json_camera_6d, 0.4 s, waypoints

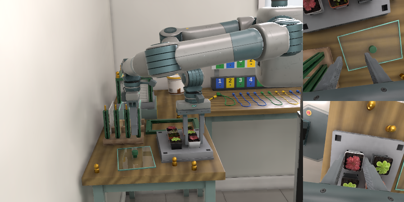R 169 159 1465, 5 96 26, -100 6 -5, 48. L -68 117 1508, 4 97 25, -1 25 -97, 60. Base. Camera 586, -5 -97 -25
{"right": {"position": [0.169, 0.159, 1.465], "rotation": [0.066, 0.257, -0.964, -0.997, 0.062, -0.052], "gripper": 0.048}, "left": {"position": [-0.068, 0.117, 1.508], "rotation": [0.999, -0.039, -0.018, -0.008, 0.249, -0.969], "gripper": 0.060}, "base": [0.000, 0.000, 0.000]}

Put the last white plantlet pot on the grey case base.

{"right": {"position": [0.169, 0.160, 1.466], "rotation": [0.055, 0.256, -0.965, -0.998, 0.056, -0.042], "gripper": 0.060}, "left": {"position": [-0.068, 0.117, 1.508], "rotation": [0.999, -0.044, -0.014, -0.003, 0.248, -0.969], "gripper": 0.033}, "base": [0.000, 0.000, 0.000]}
